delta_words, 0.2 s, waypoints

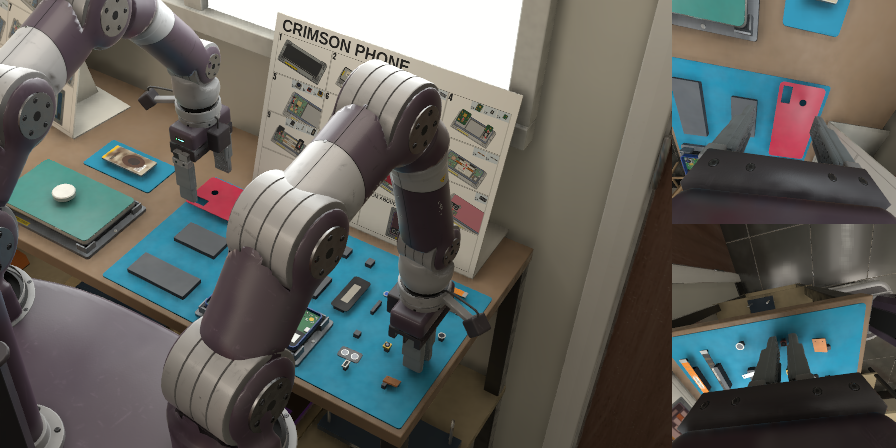R 123 1047 878, 1 100 0, -54 1 -84, 15. L -201 999 1206, 0 100 0, 54 0 84, 78. Base. Camera 1066, 1 67 74, 100 -1 0

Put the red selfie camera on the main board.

R right 0 tipaway 0 close 7 L away 1 tipaway 0 B500499500
